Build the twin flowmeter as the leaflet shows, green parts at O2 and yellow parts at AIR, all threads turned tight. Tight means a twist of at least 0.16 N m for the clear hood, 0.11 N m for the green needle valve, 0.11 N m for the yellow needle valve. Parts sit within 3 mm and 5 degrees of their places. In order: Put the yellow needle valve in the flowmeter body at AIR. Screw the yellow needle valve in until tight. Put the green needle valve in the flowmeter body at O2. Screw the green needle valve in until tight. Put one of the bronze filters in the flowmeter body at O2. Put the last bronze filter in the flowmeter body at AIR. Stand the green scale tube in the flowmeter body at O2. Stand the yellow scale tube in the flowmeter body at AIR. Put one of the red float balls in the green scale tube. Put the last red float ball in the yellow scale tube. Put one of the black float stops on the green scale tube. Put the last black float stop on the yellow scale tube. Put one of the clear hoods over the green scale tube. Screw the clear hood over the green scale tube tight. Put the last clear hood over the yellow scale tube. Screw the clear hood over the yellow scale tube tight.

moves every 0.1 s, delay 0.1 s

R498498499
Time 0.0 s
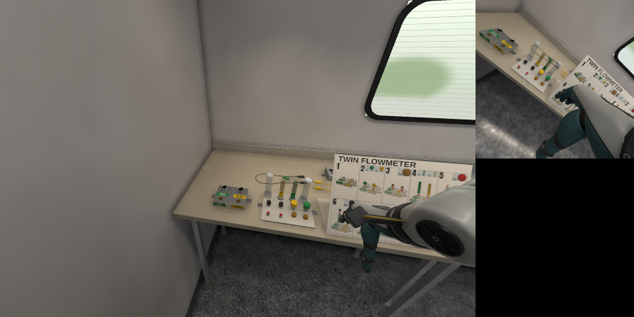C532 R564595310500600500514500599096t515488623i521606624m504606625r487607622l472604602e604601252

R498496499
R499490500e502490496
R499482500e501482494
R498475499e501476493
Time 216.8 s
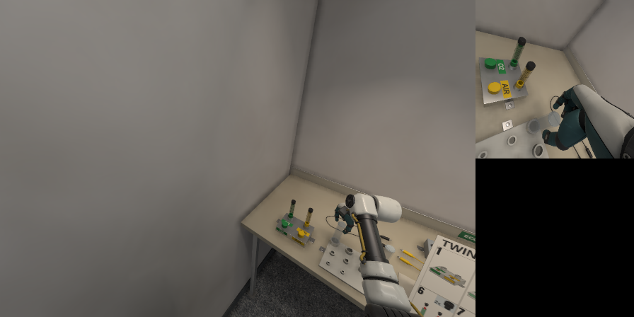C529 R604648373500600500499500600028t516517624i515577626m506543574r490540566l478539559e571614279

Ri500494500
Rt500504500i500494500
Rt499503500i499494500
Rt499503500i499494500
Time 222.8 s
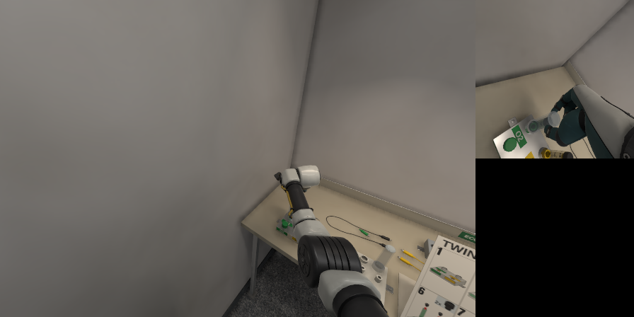C529 R562640404502600499521500598014t516526624i516563626m507545564r490542556l478541552e542590302

R499503499
R499503498
R499501498
hold
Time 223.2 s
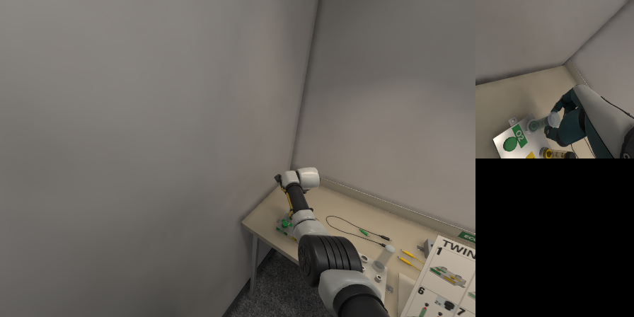C529 R563641404502600499521500598014t515525624i516563626m507545563r490542556l478541552e542590302

hold
Rt501509498i501491497m500500501r500500501l500500501
Rt500496500i500504500m500500502r500499502l500500502
Rt498496500i502505500m500500503r500499503l500499502
Rt493498500i508503500m500500503l501499502
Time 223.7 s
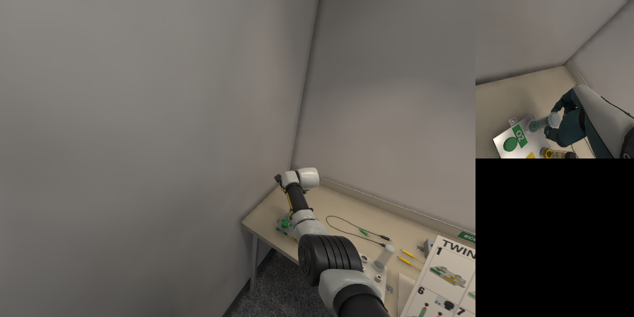C529 R563641404502600499521500598018t515522624i516565625m507545565r490541558l478541553e542589302

Rt487503500i513498500r500500502
Rt485507500i514493500m500500502l501500502
Rt490508500i509492500r500500501
Rt499511500i500490499m500500502r500500501
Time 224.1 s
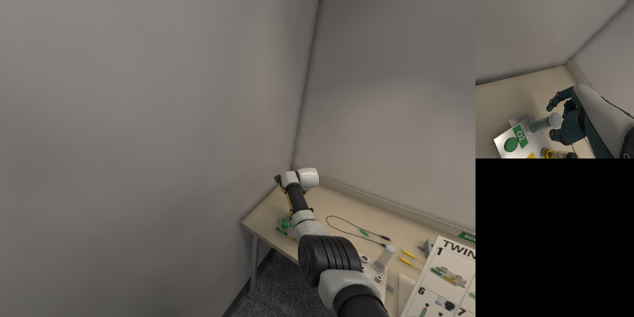C529 R563641404502600499521500598011t499526625i532561626m507545568r490541560l479540555e542590302

Rt509514499i493486496l500500501
Rt513517498i490483494r500500501
Rt515512499i493488496
Rm500500501
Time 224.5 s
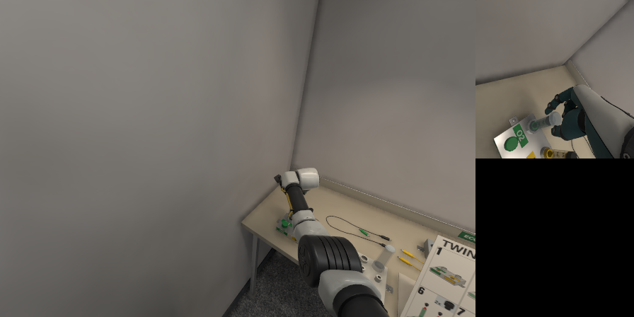C529 R563641404502600499521500598005t501530625i529555625m507545569r490541561l479540556e542590302

Rt515512498i493488495
Rt515514497i492488494
Rt515515495i492488493r500500501l500500501
Rt515517495i493487493
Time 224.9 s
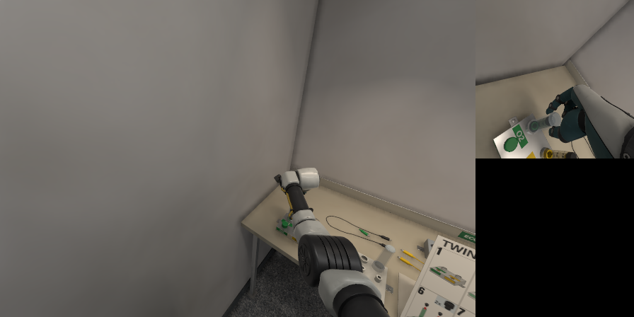C529 R563641404502600499521500598011t507525625i524558626m507545570r490541562l478540556e542590302

Rt514519494i495486493
Ri496485494
hold
Rt503500499i498502500
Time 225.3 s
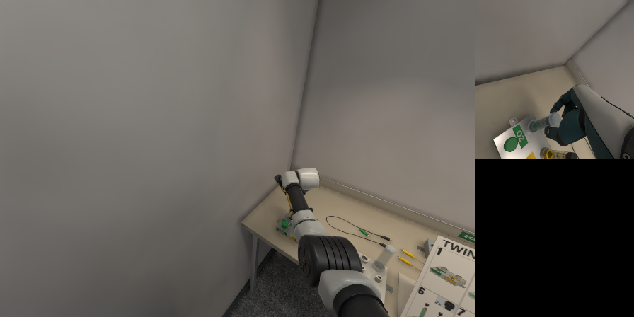C529 R563642404502600499521500598014t516524625i516562625m507545570r490541562l478540557e542590302

Rt501497499i499505500
Rt500496499i499505500
Rt495498500i504503500
Rt488501500i511499500
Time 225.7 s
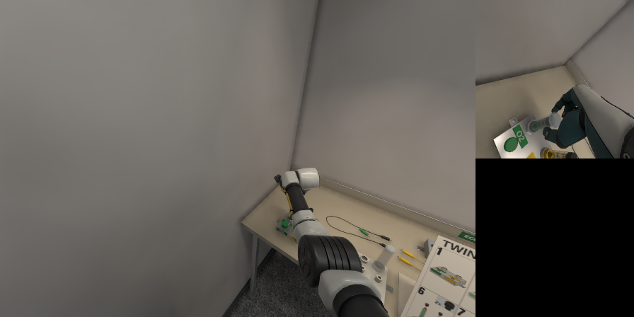C529 R563641404502600499521500598020t516520624i516567626m507545570r490541562l478540557e542590302

Rt483506500i515494500
Rt485509500i513493500
Rt494510500i505491499
Rt506513499i497487497
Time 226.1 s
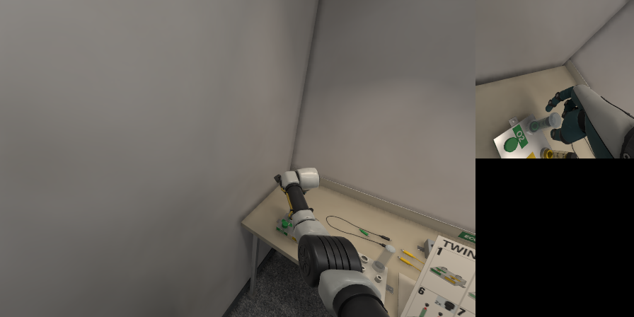C529 R563641404502600499521500598009t498528624i532559626m507545570r490541562l478540557e542590302

Rt513516498i491483495
Rt516512499
hold
Rt515512499i492489495
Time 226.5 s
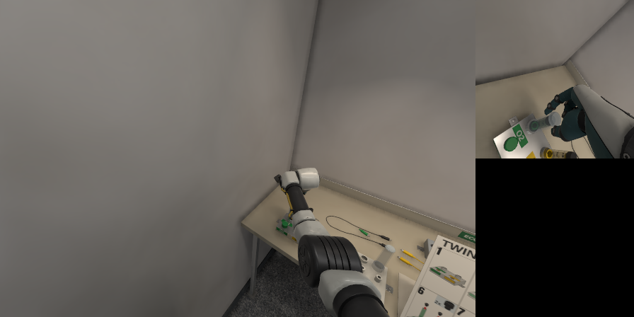C529 R563641404502600499521500598006t502529625i530555625m507545570r490541562l478540557e542590302

Rt515513497i492488494
Rt515515496i491488493
Rt515516495
Rt514518495i493487494
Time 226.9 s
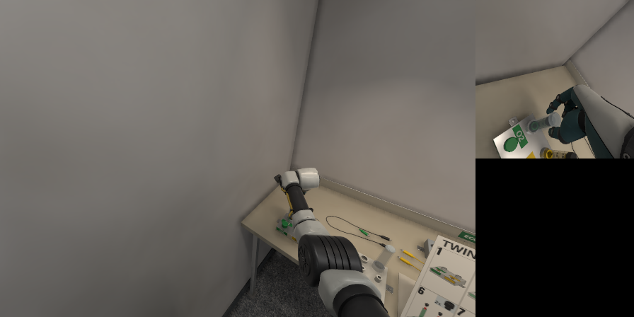C529 R563641404502600499521500598012t507525625i523559625m507545570r490541562l478540557e542590302

Rt513519494i496485494
hold
Rt505501499i497502500
Rt502498500i498504500
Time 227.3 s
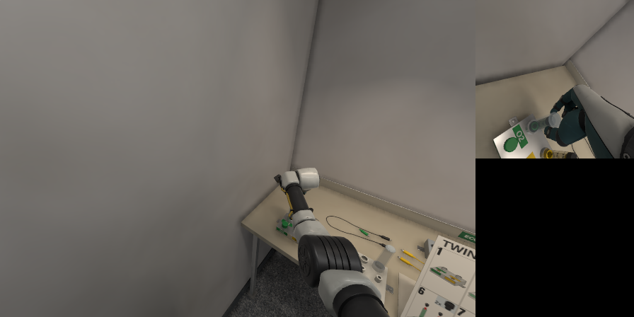C529 R563642404502600499521500598015t515523625i516562626m507545570r490541562l478540557e542590302

Rt502497500i499505500
Rt498498500i501504500
Rt491500500i508501500
Rt485504500i514496500
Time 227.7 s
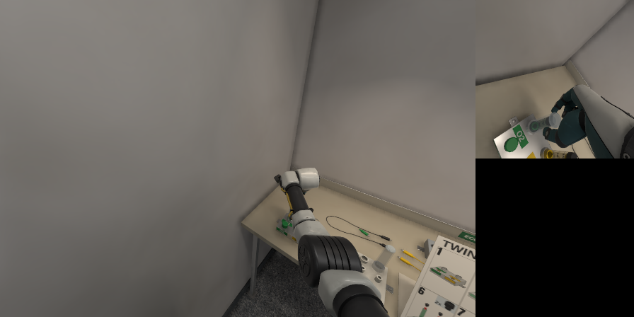C529 R563641404502600499521500598020t513521625i518567626m507545570r490541562l478540557e542590302

Rt484508500i515493500
Rt490509500i508492500
Rt501512499i500489498
Rt510515498i492484495
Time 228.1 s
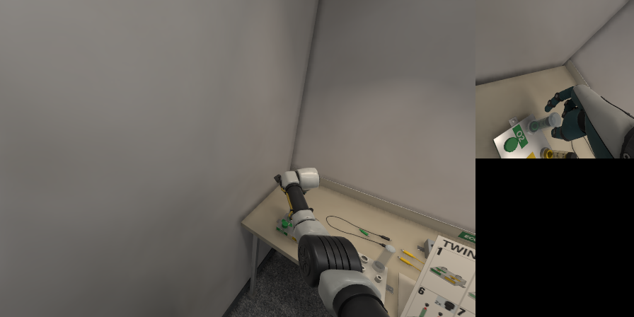C529 R563641404502600499521500598007t499529625i531557626m507545570r490541562l478540557e542590302

Rt514517497i491483494
Rt515511499i492488495
Rt515511499
Rt515512498
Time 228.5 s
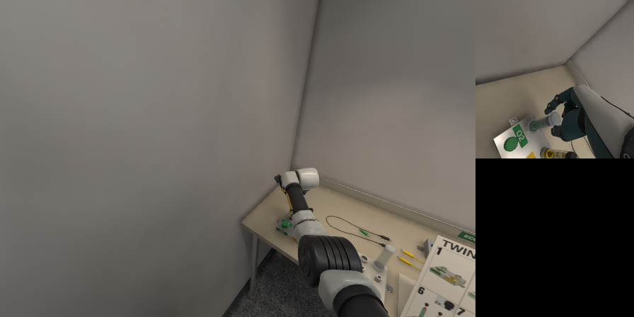C529 R563641404502600499521500598007t502528625i528556625m507545570r490541562l478540557e542590302

Rt515514497i492488494
Rt515516495
Rt515517495i493487493
Rt513519494i495485493
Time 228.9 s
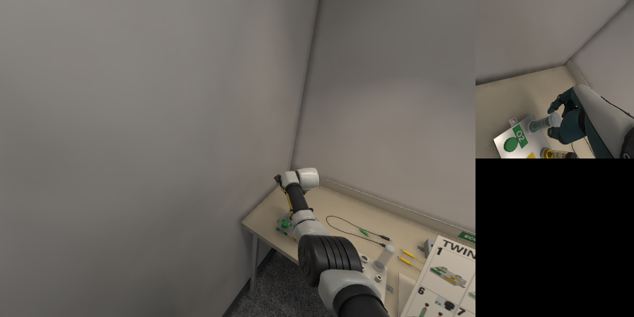C529 R563642404502600499521500598013t509525625i522560626m507545570r490541562l478540557e542590302

Ri497484494
Rt509520494
Rt502500499i498502500
Rt501496500i498505500
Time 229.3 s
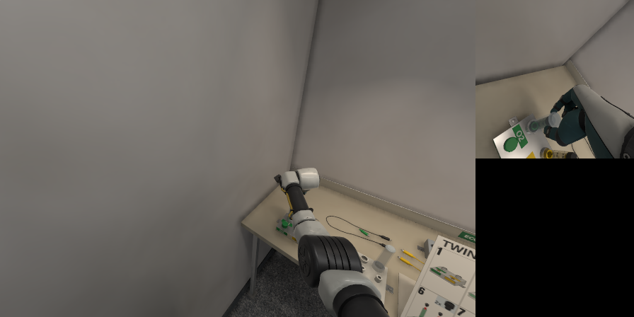C529 R563642404502600499521500598015t516524625i516562626m507545570r490541562l478540557e542590302

Rt500496500
Rt494498500i505503500
Rt487502500i512499500
Rt483507500i516494500
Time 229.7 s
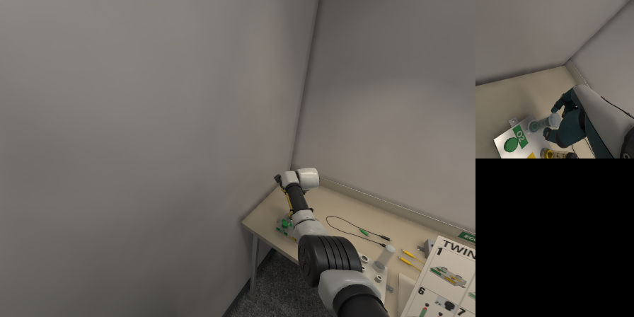C529 R563641404502600499521500598020t510521625i521567626m507545570r490541562l478540557e542590302

Rt487509500i511492500
Rt497511500i503490499
Rt508514499i495486497
Rt513517498i491483494
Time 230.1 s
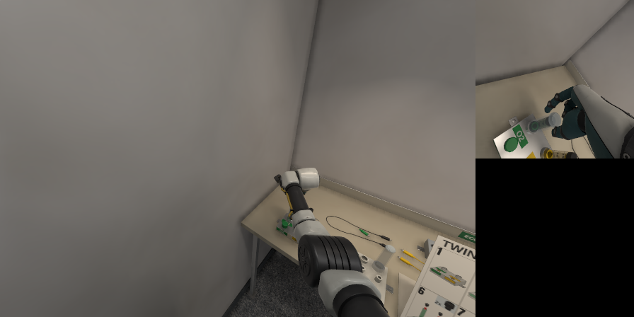C529 R563641404502600499521500598006t500529625i530555625m507545570r490541562l478540557e542590302

Rt515512499i492488495
Rt515511499
Rt515512498
Rt514514497i493487494
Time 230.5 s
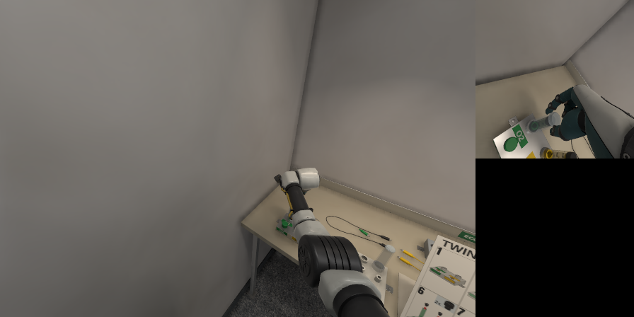C529 R563641404502600499521500598008t503527625i527557626m507545570r490541562l478540557e542590302

Rt515515495i493487493
Rt515516495i493487493
Rt515518494
Ri496484494
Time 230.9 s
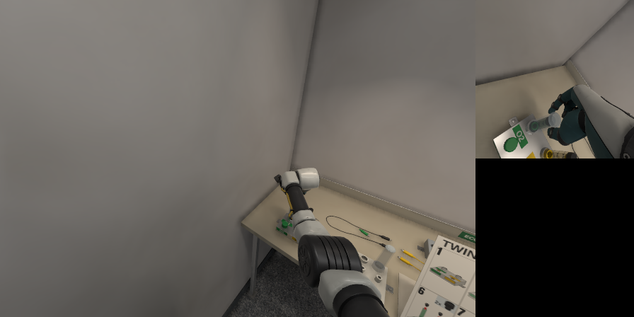C529 R563642404502600499521500598014t510524625i520561625m507545570r490541562l478540557e542590302

hold
Rt504501500i497501500
Rt501497500i499504500
Rt501496500i500505500
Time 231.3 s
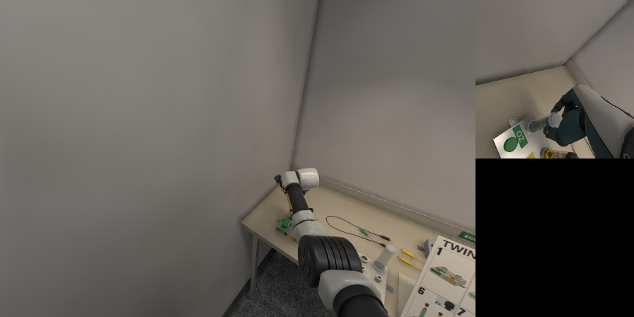C529 R563642404502600499521500598017t516523625i515564626m507545570r490541562l478540557e542590302

Rt497497500i503503500
Rt490500500i510500500
Rt484505500i515495500
Rt484509500i514493500
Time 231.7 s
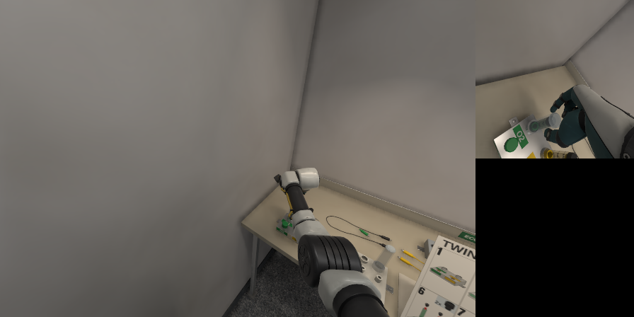C529 R563641404502600499521500598019t507521625i525565626m507545570r490541562l478540557e542590302

Rt492510499i506492499
Rt503513499i497488498
Rt512516498i491484495
Rt514517498i491484495
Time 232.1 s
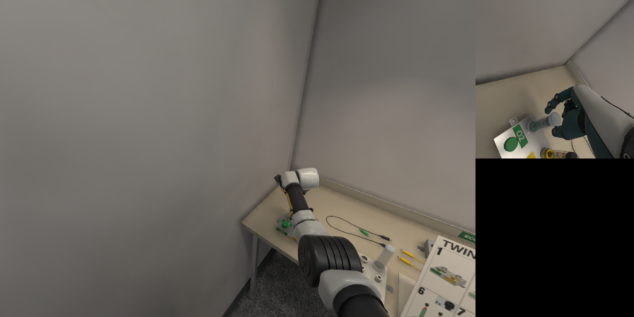C529 R563642404502600499521500598005t500530625i529555625m507545570r490541562l478540557e542590302

Rt515511499i493488495
Rt515511499
Rt516512498i493488494
Rt516514496i493488493
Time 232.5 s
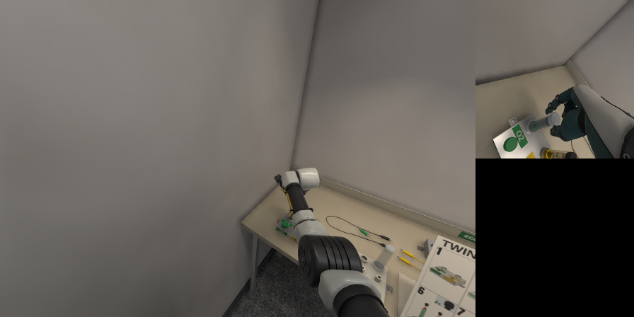C529 R563641404502600499521500598008t503528625i527557626m507545570r490541562l478540557e542590302

Ri493487493
Rt515517495i493486494
Rt514518495
Rt513519494
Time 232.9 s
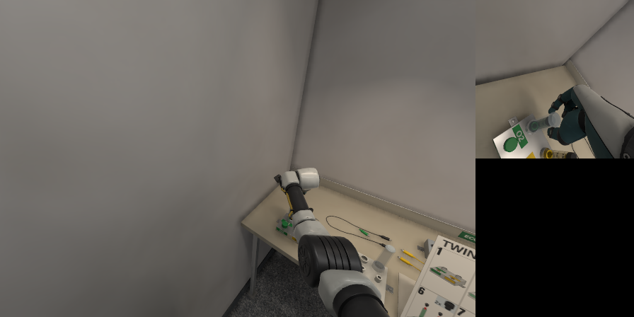C529 R563642404502600499521500598014t511524625i518561626m507545570r490541562l478540557e542590302

Ri500483494
Rt505499500i498503500
Rt503496500i498506500
Rt500497500i500505500
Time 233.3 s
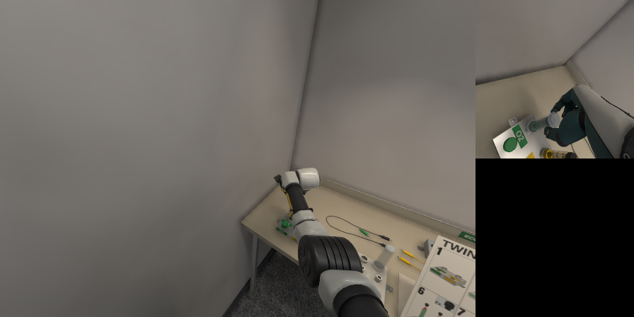C529 R562641404502600500521500598017t516522625i515564626m507545570r490541562l478540557e541590302

Rt493499500i506502500
Rt486503500i513497500
Rt483507500i515493500
Rt488509499i510492499
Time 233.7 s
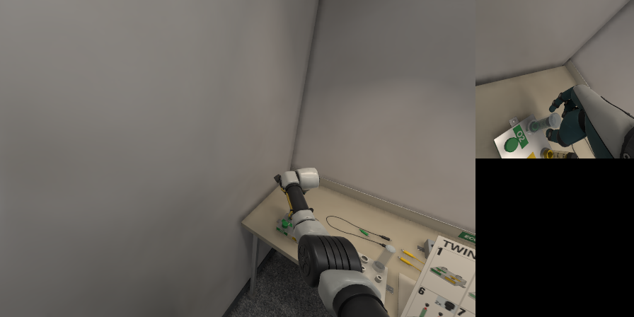C529 R563641404502600499521500598016t503523625i528564626m507545570r490541562l478540557e542590302

Rt499511499i502490498
Rt509515499i494486496
Rt514517498i491483495
Rt515511499i492488496
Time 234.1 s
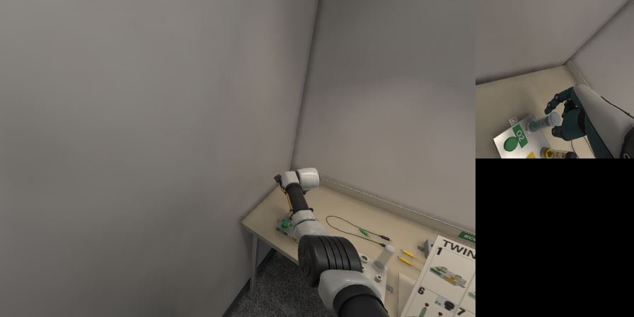C529 R563641404502600499521500598004t500530625i530554625m507545570r490541562l478540557e542590302

Rt515511499
Rt515512498i492488494
Rt515514497i493488494
Rt516516496i493488494
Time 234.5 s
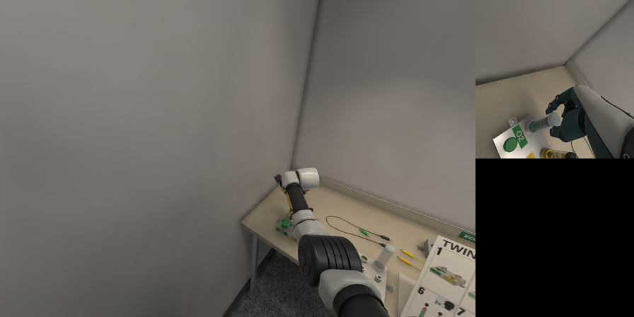C529 R563641404502600499521500598009t504527625i526557626m507545570r490541562l478540557e542590302

Rt515517495i493487493
Rt514518494
Rt513519494i496484494
hold
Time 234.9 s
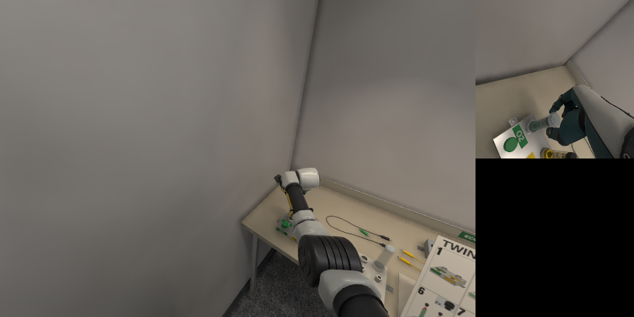C529 R563642404502600499521500598014t512524625i518561625m507545570r490541562l478540557e542590302

Rt505500500i497502500
Rt502497500i499505500
Rt501496500
Rt496498500i504503500
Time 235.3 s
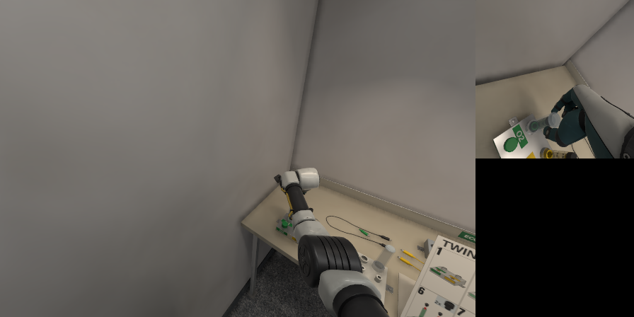C529 R562642404502600499521500598019t516522625i515566626m507545570r490541562l478540557e542590302

Rt488501500i511499500
Rt483506500i515495500
Rt485508500i513493500
Rt495510499i505491499
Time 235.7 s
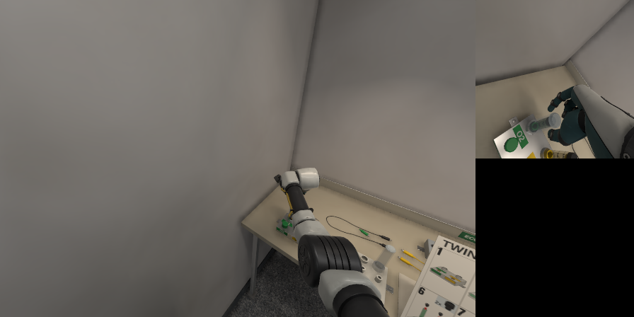C529 R563641404502600499521500598014t500525625i530562626m507545570r490541562l478540557e542590302

Rt506513499i497487497
Rt513517498i491483495
Rt516512499
hold
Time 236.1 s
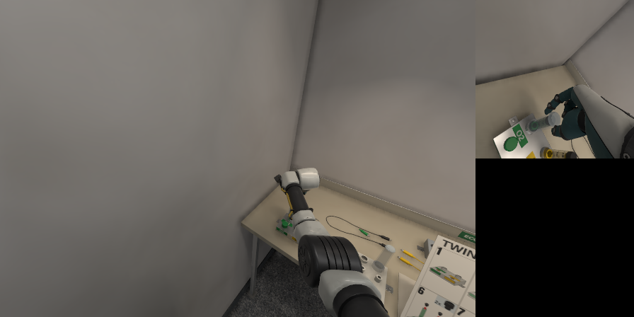C529 R563641404502600499521500598005t500530625i529555625m507545570r490541562l478540557e542590302

Rt515511498i492488494
Rt515513497
Rt515514496i492488493
Rt515516495i493487493
